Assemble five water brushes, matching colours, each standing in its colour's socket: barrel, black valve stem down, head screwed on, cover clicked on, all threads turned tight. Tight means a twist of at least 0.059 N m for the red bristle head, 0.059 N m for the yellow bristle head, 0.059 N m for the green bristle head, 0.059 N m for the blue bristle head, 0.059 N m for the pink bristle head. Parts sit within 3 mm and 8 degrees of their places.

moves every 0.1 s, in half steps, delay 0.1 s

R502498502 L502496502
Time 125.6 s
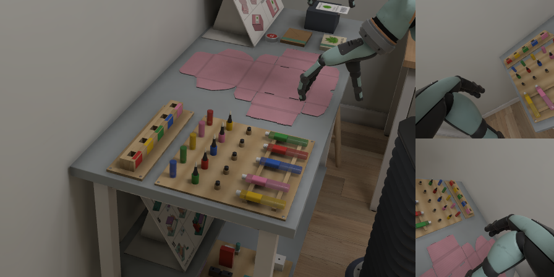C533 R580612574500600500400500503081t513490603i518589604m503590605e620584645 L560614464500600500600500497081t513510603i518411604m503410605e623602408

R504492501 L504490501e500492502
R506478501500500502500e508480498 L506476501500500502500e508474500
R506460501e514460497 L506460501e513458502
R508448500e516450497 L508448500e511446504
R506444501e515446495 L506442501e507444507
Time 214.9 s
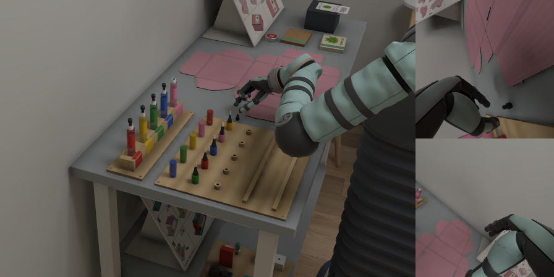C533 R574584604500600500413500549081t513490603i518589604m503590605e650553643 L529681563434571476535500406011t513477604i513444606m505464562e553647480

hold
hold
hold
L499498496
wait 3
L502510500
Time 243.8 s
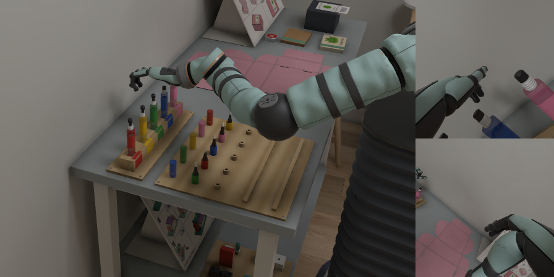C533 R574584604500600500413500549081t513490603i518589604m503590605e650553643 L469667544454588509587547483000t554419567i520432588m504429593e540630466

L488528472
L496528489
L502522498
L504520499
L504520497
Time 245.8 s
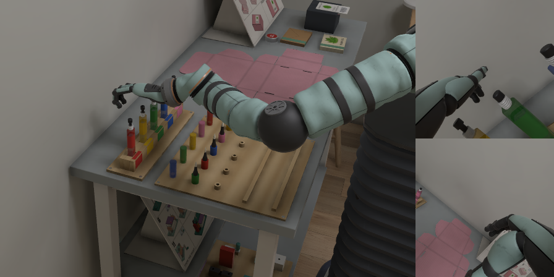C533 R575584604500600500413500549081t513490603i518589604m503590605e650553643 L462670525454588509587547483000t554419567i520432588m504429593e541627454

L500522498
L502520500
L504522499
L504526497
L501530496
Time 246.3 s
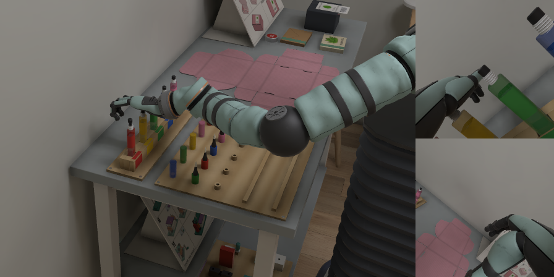C533 R574584604500600500413500549081t513490603i518589604m503590605e650553643 L462675525454588509587547483000t554419567i520432588m504429593e542629455

L500526498
hold
hold
hold
L500516498
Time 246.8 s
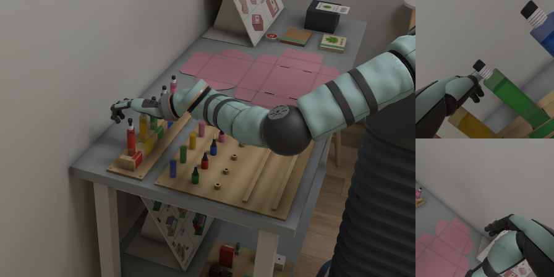C533 R575584605500600500413500549081t513490603i518589604m503590605e649553643 L462677524455589508587546483000t554419567i520432588m504429593e542630456

L500496498
L498470498e496486489
L493450487
L492442471
L487462447
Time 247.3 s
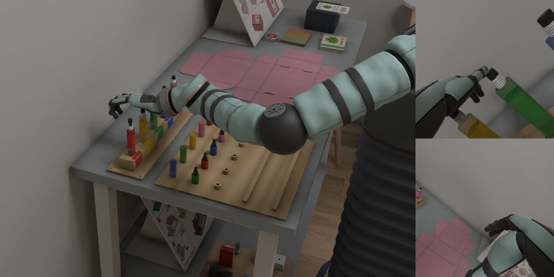C533 R573585605500600500413500549081t513490603i518589604m503590605e650553643 L461672523455589509587546483000t554419567i520432588m504429593e541627454

L483490434
L485512448
L490526471
L496528489
L502522498
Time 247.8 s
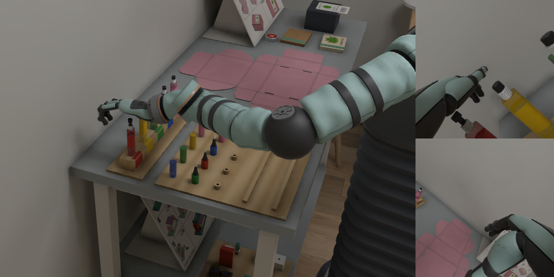C533 R574584604500600500413500549081t513490603i518589604m503590605e650553643 L457672510454588509587547483000t554419567i520432588m504429593e542625446

L504520499e500506510
L504522497
L502524498
L502530498
L500526498
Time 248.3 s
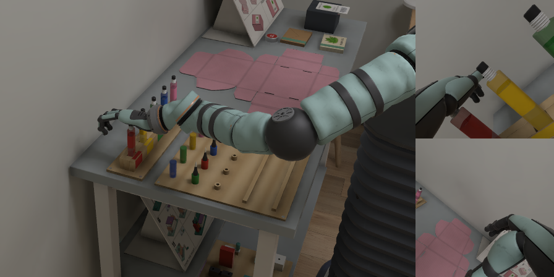C533 R575584604500600500413500549081t513490603i518589604m503590605e650553643 L457676510454588509587547483000t554419567i520432588m504429593e543626448

hold
hold
hold
L498490498
L498456498
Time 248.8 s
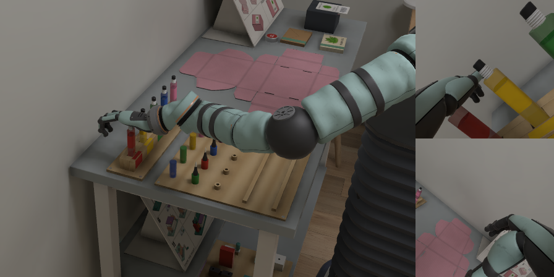C533 R575584605500600500413500549081t513490603i518589604m503590605e649553643 L457676510456589508587545482000t554419567i520432588m504429593e542625447

L496420501
L506400501500502502500e491448473
L520400496497510495500e489428466
L532412487493522485500
L545440481485536475500
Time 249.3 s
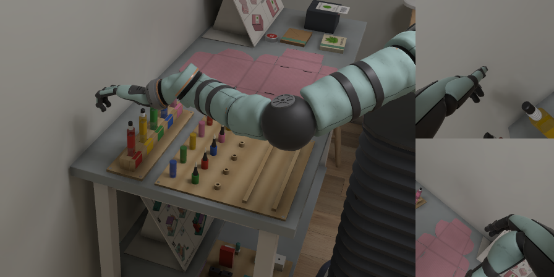C533 R574584604500600500413500549081t513490603i518589604m503590605e650553643 L458658510456589509587545480000t554419567i520432588m504429593e540614441

L554464475481546465500
L559474470480548459500
L559474470480546461500
L551478478485540468500
L538484486489530476500
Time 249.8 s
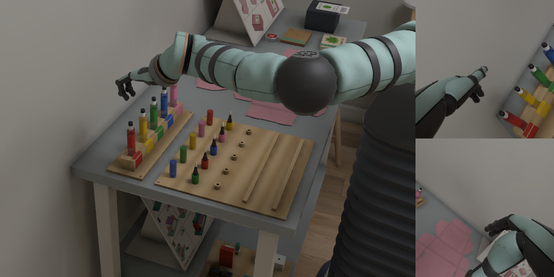C533 R574584604500600500413500549081t513490603i518589604m503590605e650553643 L474647502491600503578509438000t554419567i520432588m504429593e543589431

L521490494495516485500
L508494498499506494500
hold
hold
hold
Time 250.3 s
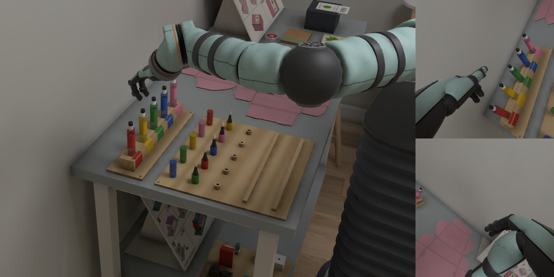C533 R574584604500600500413500549081t513490603i518589604m503590605e650553643 L478646501500600500572500430000t554419567i520432588m504429593e543588431

hold
L503496504
hold
hold
L504498501
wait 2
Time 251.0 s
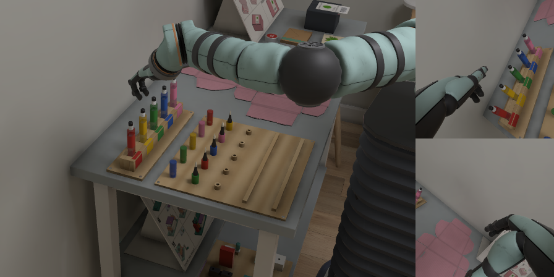C533 R574584604500600500413500549081t513490603i518589604m503590605e650553643 L478646501500600500572500430000t554419567i520432588m504429593e543588431

L502496500t502502501i500500502
Lt510519512i500495510m501498503
Lt505545528i500487516m501494507
Lt481568535i500485514m501489509
Lt455569525i500489506m501485508
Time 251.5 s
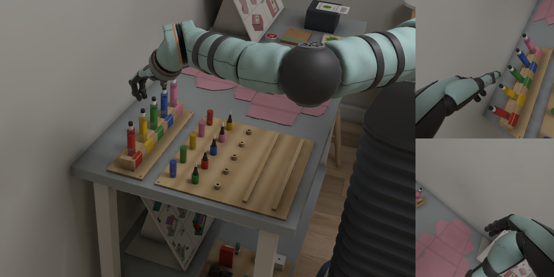C533 R574584604500600500413500549081t513490603i518589604m503590605e650553643 L478646501500600500572500430027t560460594i520418604m505422601e543588431

Lt455549510i500496501m501488505
Lt472528499i500497499
hold
Lt495505499
L517506503500504500500t497493501i500505501m500506500
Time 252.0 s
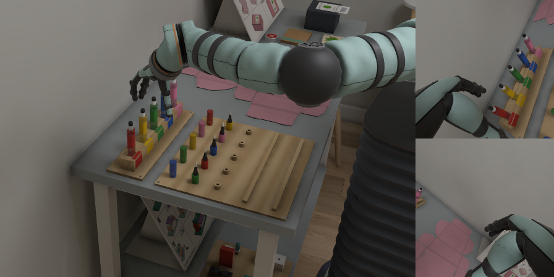C533 R574584604500600500413500549081t513490603i518589604m503590605e650553643 L478646501500600500572500430081t515510604i520412605m505410605e543588431

L542522508500514500500t498488501i500511501m500512500
L570540512500524500500t499488501i500511500m500511500
L591556514500530500500t500491500m500511500
L599564517500534500500t500495499i500506499m500512500
L595570517500534500500t500497499i500510500m500512500
